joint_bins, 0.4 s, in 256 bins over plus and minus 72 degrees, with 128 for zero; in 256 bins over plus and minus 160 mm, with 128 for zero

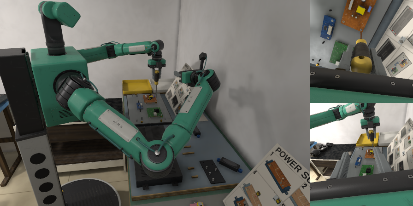R joints 50 61 -29 102 -38 67 -55, 563 -259 381, 8 99 -14, 100 -8 0, 49. L joints 89 28 -78 86 -92 101 141, 648 124 225, 1 0 -100, 99 -11 1, 33. Torso joints 653. Base. Camera -14 -1014 684, 45 78 -45, 87 -49 3

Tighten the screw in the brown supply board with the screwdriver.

128 128 128 128 128 128 128 115 125 128 127 128 126 125 128 0 128 128 128 128
